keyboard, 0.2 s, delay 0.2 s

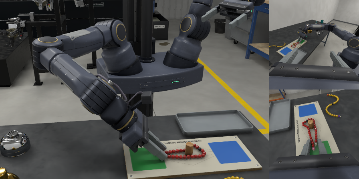R 72 449 575, 71 71 -2, -3 0 -100, 24. L 290 182 951, -77 36 -53, -57 -3 82, 110. Camera 474, 0 42 91, 100 0 0

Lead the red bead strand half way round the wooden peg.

R> x10
